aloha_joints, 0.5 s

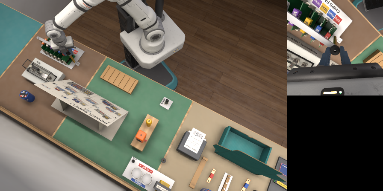R joints 111 22 104 1 54 90, -120 -472 947, 1 -1 -100, 37 93 0, 25. Torso joints 431. Base. Camera 647 -480 2080, -25 18 -95, 58 82 0
[1.944, 0.380, 1.822, 0.021, 0.937, 1.563, 0.23, 0.431, 0.000, 0.000, 0.000]

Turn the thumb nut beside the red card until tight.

[1.951, 0.380, 1.824, 0.017, 0.930, 2.784, 0.17, 0.431, 0.000, 0.000, 0.000]
